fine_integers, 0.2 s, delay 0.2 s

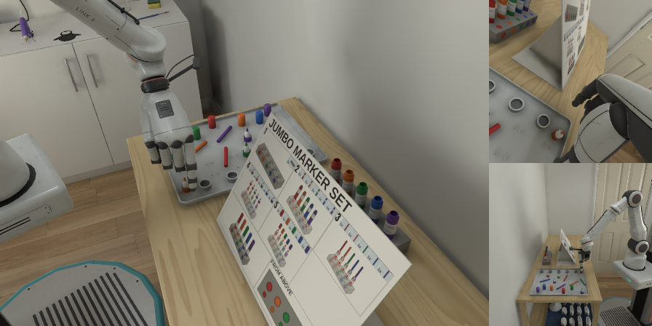R 447 -183 84, 1 4 -100, -29 -96 -4, 86, tips 21 -8 176, 21 138 178, 9 61 106, -14 57 94, -31 56 85. Base. Camera 130 -900 715, 44 63 -64, 79 -61 -6
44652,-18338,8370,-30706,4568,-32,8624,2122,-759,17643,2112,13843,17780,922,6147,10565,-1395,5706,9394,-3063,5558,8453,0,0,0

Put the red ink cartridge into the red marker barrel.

47793,-17186,9075,-29843,8939,-366,5639,2121,1425,17664,2114,11793,17827,913,6137,10529,-1402,5703,9358,-3035,5569,8445,2,-5,0
